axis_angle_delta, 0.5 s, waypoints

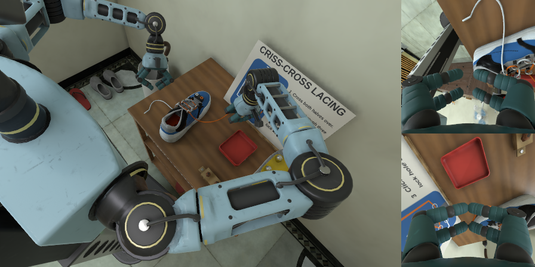R 510 -192 166, 5 5 -100, -85 53 -1, 0, tips 19 -7 108, 19 7 108, -19 8 109, -19 -8 109. L 387 112 167, -50 -35 -80, 79 -56 -25, 14, tips 19 15 109, 19 -15 110, -19 -15 110, -19 15 110. Base. Camera 87 -280 820, 38 21 -90, 63 -77 9

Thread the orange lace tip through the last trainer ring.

right position: -0.4 6.6 -10.0; rotation: 0.09 -0.04 -1.00 22.6; thumb: 0.0 0.1 -0.1; index: 0.0 -0.1 -0.1; middle: 0.0 -0.2 -0.2; ring: 0.0 0.2 -0.2
left position: -3.4 3.4 -3.8; rotation: -0.18 -0.16 -0.97 36.0; gripper: 1.4; thumb: 0.0 0.0 0.0; index: 0.0 0.0 0.0; middle: 0.0 0.0 0.0; ring: 0.0 0.0 0.0
base: 0.0 0.0 0.0
